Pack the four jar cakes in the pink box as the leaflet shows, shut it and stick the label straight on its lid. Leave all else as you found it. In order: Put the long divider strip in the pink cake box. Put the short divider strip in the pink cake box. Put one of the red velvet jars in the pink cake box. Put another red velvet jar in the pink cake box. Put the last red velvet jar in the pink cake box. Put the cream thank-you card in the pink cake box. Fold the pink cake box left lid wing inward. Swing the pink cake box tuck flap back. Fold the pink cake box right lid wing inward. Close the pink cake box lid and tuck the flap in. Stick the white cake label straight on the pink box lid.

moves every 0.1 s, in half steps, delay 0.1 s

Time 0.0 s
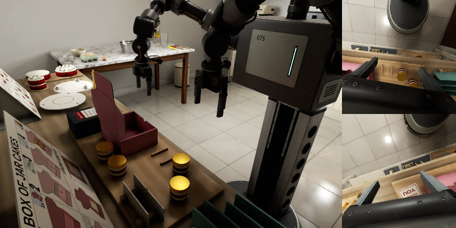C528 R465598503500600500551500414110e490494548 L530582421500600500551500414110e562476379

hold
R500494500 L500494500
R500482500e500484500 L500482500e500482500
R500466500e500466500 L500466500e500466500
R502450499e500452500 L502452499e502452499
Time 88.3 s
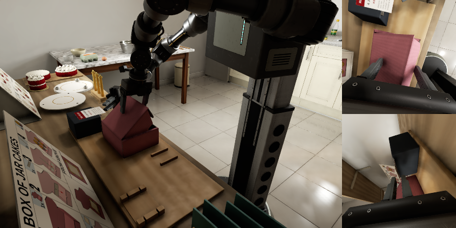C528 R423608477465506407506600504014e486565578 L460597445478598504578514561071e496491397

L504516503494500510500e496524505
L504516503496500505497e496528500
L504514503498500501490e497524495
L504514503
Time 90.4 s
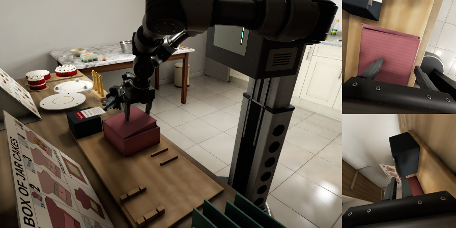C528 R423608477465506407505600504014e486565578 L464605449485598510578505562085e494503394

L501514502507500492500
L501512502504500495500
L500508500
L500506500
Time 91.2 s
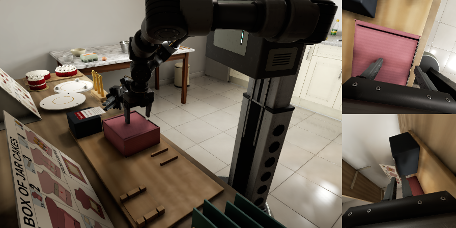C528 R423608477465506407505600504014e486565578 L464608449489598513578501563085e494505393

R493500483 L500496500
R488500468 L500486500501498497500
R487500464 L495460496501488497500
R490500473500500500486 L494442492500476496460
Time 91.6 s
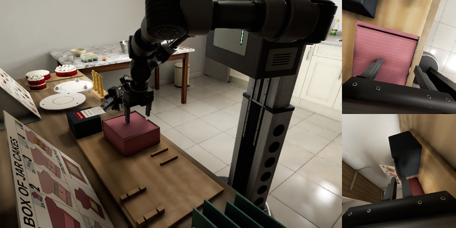C528 R421608472465506407505600504014e484566574 L464605449489599513576500565085e495503392

R497500486 L492446489501460493460
R500498496 L490466490500448491460
R500498500 L485484485499440489460
R500494500 L483490484499438489460
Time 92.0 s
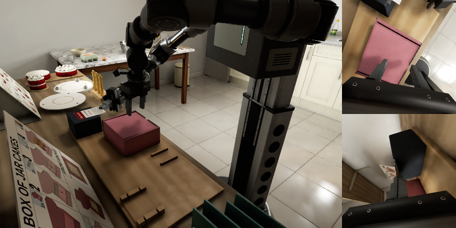C528 R420607470465505407505600504000e483566573 L462597446491599510552496586048e495500392

R500486500 L483494482500436491469
R499478498 L483492482498438492500
R496472497 L483494482499438494500
R496470497 L483494482499438494500
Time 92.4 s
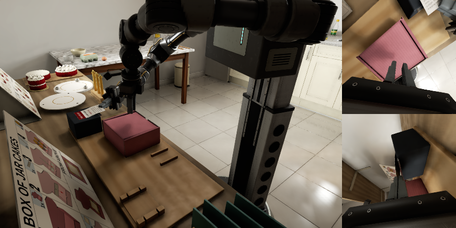C528 R420604470465506407506600504000e483564574 L459595443494600506511495599017e495502392

R494468497 L483496482497438495500
R492466493 L483496482496438493500e498502513
R488466490 L484496483495438496500
R494470489e487482500 L482494483495438496500e498496517
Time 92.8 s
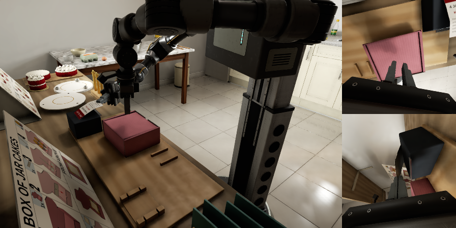C528 R418597469465506407506600504000e481562576 L455594439496600502468497595017e494503394

R524478481 L479494477496442497500e499490519
R560484472 L474492473496448497500
R581490466502500499500 L483494482497468499500
R586492466502498499500
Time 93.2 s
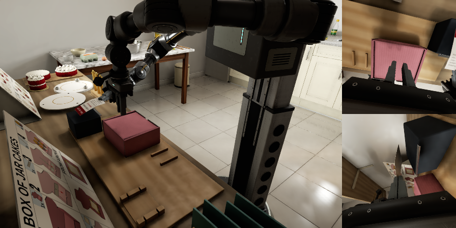C528 R427594464465506407506600505000e482561578 L451593435498600498438500578017e494502397

R586496466
R586498466501498497500
R586504466501498497500
R584506466 L500500500
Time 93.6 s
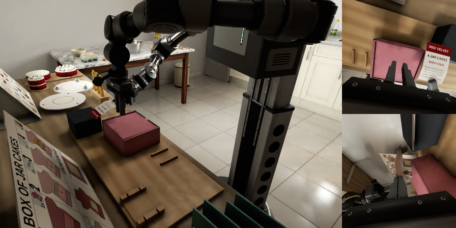C528 R444593457466508406507600506000e485564578 L451593435498600498437500578017e494502397

R586510466502496499500
R585510464
R581510466e517532482
R578510468499500498500
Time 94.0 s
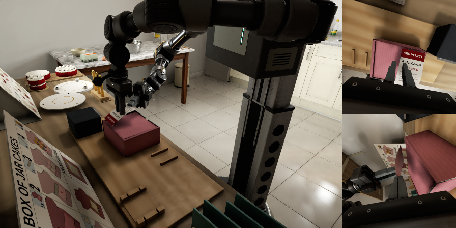C528 R460595450467509406508599507000e489570576 L451593435498600498438500578017e494502397

R552508479
hold
R502500499
hold
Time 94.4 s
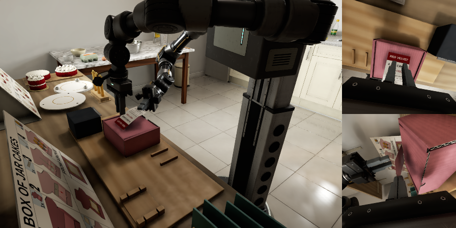C528 R467596448467509406508599506000e491574574 L451593435498600498438500578017e494502397

hold
hold
hold
R501498497 L501500497
L500500496
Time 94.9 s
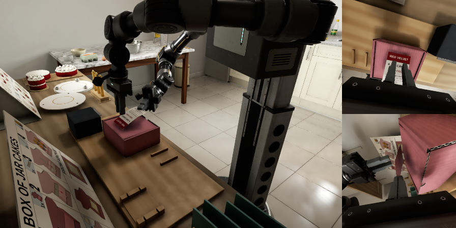C528 R467596447467509406508599506000e491574574 L451593435498600498438500578017e494502397

hold
R502500499
hold
hold
R500512500503500496500 L501506502
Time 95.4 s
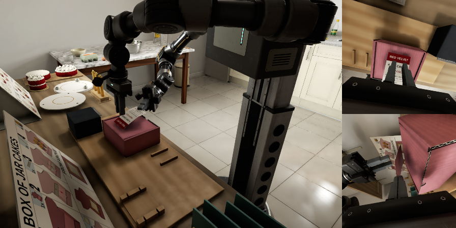C528 R467596447467509406508599506000e491574573 L451593434498600498438500578017e494502396

R498524501506498494500 L501516502
R497530499 L500530500
R498528501 L500540500
R502522499 L500544500
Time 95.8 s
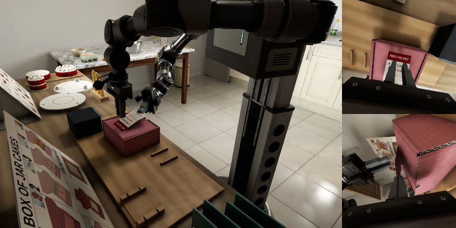C528 R467601447469512406511599509000e491574573 L451598434498600498438500578017e494506397

R502516499 L500544500
R502508499 L500538500
R500504500 L500532500
L500522500
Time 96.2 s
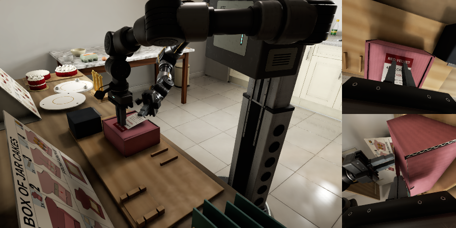C528 R467603447468512406511599509000e492575572 L451606435498600498438500578017e494511398

L500514500
L500508500
R500500500500500500512
hold
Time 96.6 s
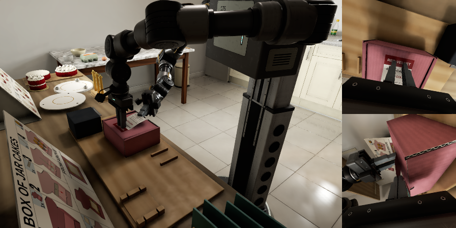C528 R467603447468512406511599509000e492575572 L451607434498600498438500578017e494512399

hold
hold
R500500500
R502500508
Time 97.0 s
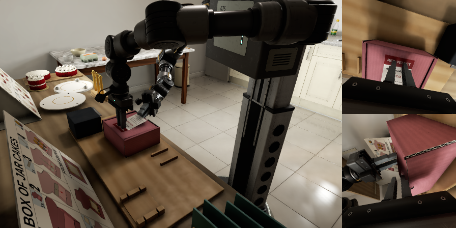C528 R467603447468512406511599509012e492575572 L451608434498600498438500578017e494513399

R506500520 L502504499
R505496538 L502498499
R498492556500500500528 L504490503
R480486581 L516484514
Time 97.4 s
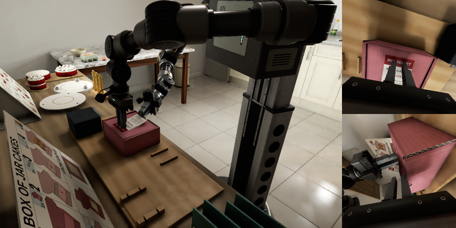C528 R467603454468512406511599509012e494572578 L451607435498600498438500578017e494512398

R463480597 L532486526
R446470603e496420573 L538498529
R443466594500500500500 L531508524
R458476561 L516516514
